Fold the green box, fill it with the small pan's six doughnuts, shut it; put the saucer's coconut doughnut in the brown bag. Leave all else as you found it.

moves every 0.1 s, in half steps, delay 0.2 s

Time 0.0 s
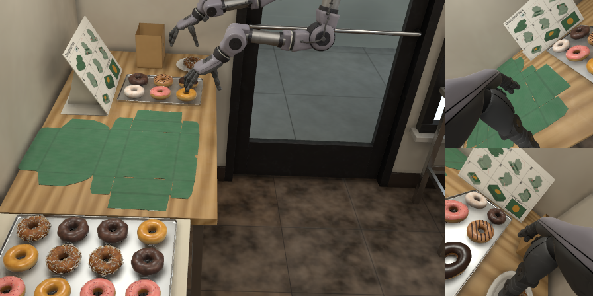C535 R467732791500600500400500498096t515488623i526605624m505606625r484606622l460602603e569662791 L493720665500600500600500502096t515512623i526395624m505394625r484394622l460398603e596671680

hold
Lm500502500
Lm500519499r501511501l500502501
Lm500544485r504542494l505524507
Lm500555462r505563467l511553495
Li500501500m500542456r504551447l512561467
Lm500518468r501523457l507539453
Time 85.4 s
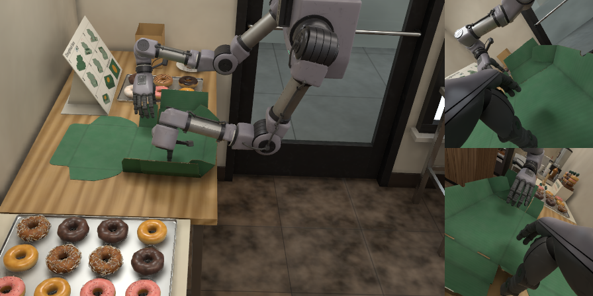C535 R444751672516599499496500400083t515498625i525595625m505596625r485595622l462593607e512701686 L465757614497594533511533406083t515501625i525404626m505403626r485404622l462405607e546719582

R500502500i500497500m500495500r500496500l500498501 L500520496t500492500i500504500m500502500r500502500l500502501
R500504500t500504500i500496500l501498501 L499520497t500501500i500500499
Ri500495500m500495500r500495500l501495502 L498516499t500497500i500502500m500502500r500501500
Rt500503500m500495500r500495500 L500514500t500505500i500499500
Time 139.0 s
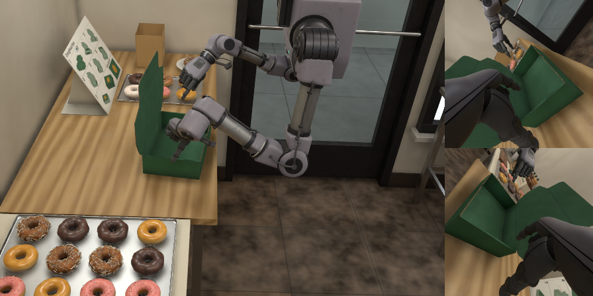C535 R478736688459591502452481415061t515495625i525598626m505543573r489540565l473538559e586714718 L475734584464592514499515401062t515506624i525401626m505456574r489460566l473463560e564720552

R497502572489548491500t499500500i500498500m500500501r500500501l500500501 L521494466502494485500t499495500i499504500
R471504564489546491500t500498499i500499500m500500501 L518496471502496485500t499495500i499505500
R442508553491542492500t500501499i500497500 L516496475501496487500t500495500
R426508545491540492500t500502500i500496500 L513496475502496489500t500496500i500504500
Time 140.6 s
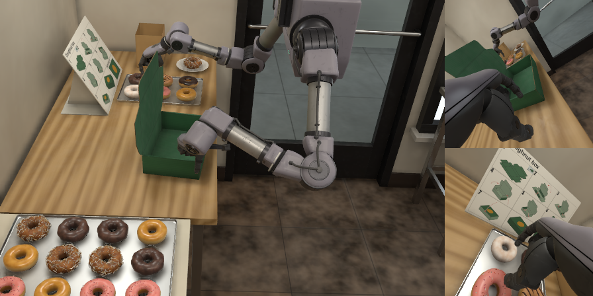C535 R432742734493600501403493523036t515511624i523578626m505543575r489540566l473538559e537711714 L491731562497599517518517403034t515489624i523422626m505456574r489460566l473463560e572697511

R501502498t500501500i500497500 Lt499500500i500502500
R497506498i500499500 Li500500499
R485534498t500501500i500499500 Lt500499500i500501500
R472562496i500501500 Lt500498500i500499500
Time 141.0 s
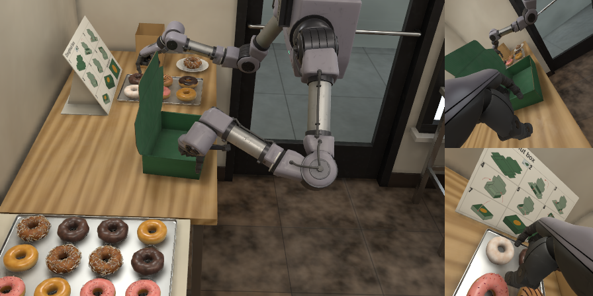C535 R432742735493600501403493525032t515513625i523577626m505543575r489540566l473538559e537711713 L491731562497598517518517403031t515486624i523424626m505456574r489460566l473463560e572697511

R465574495t500502500i500498500
R467572496t500505499i500494499m500500497r500500498l500500498
R482556498t500503500i500498500m500500499r500500501l500499500 Lt500499500
R494542498t500503500i500498500r500500501
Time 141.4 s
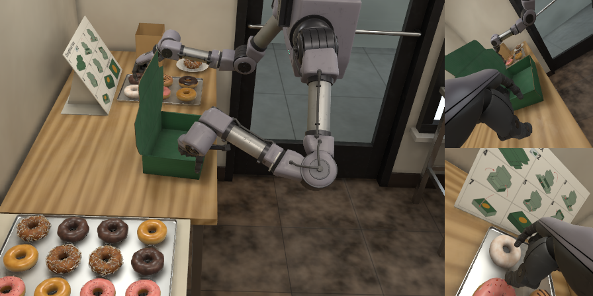C535 R426755734494600501403494525031t515514624i523576626m505543575r489540566l473538559e530710707 L491731562497598517518517403030t515485624i523423626m505456574r489460566l473463560e572697511

R500536500t500505500i500496500m500500499r500500499l500500499
R500532500t500502500i500499500m500500501r500500501l500500501
R500520500i500498500r500501500
Rt499500500i500502500r500500501l500500501
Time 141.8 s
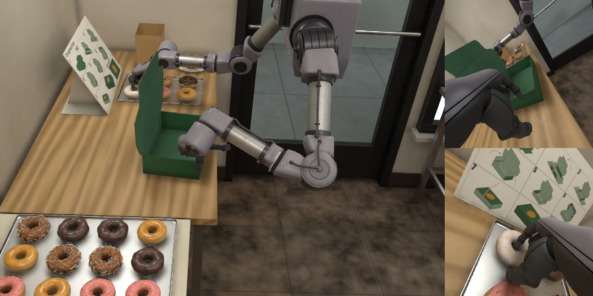C535 R424764734493600501403493525023t516519624i523571625m505543573r489540565l473537558e528710706 L491731562497598517518517403029t515484624i523423626m505456574r489460566l473463560e572697511

hold
Rt500501500i500499500
Rt500504500i500496500
Rt500505500
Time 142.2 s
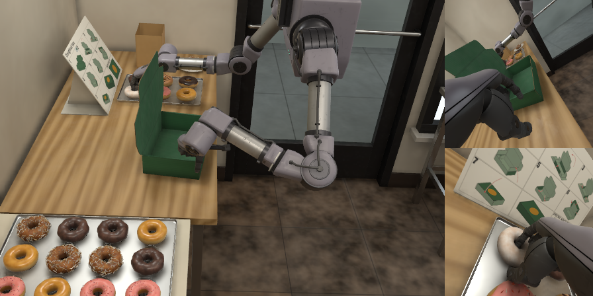C535 R424766734493600502403493525023t515520624i523572625m505543574r489540566l473537559e528710705 L491731562497598517518517403029t515484624i523423626m505456574r489460566l473463560e572697511

Ri500496500
Rt500501500i500499500
Rt501503499i500496499m500500498r500500498l500500499
Rm500500497r500500497l500500498
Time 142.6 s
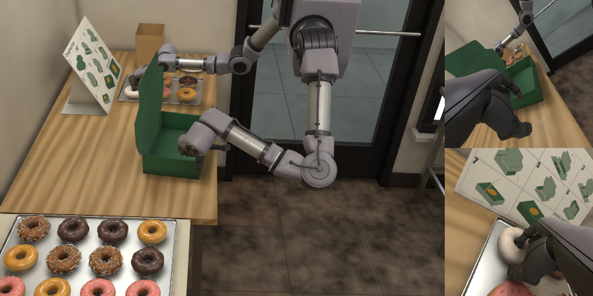C535 R424766734493600502403493525019t515523624i522569626m505543574r489540566l473537559e528710705 L491731562497598517518517403029t515484624i523423626m505456574r489460566l473463560e572697511

Rt501505499i500495499m500500497l500500497
Rm500500497r500500497
Rm500500497r500501498l500501498
Rt500504500r500501498
R500496500l500501499
R500482500
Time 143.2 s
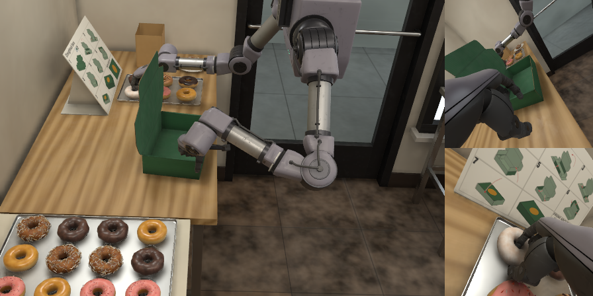C535 R424766734493600502403493525018t515523624i522568625m505543569r489541562l473538556e528710705 L491731562497598517518517403029t515484624i523423626m505456574r489460566l473463560e572697511

R500464500
R499454502
R499454502
R500472500
